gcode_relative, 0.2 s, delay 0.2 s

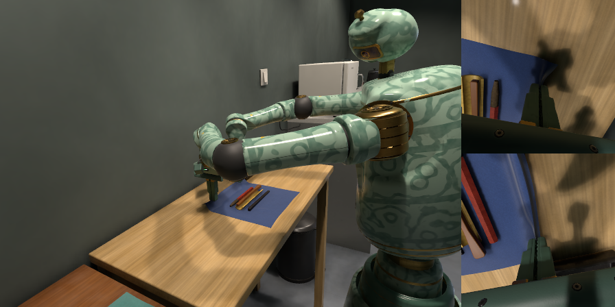R 580 34 30, 1 1 -100, 100 -1 1, 2. L 578 207 31, 0 -1 -100, 100 -2 0, 2. Base. Camera 53 897 448, 52 -80 -30, -85 -52 -6

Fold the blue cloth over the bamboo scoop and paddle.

T1 G91 G1 X-23.5 Y-0.5 Z16.3 A0.0 B0.0 C0.0 S0.0
T2 G91 G1 X-29.2 Y0.1 Z12.7 A0.0 B0.0 C0.0 S0.0
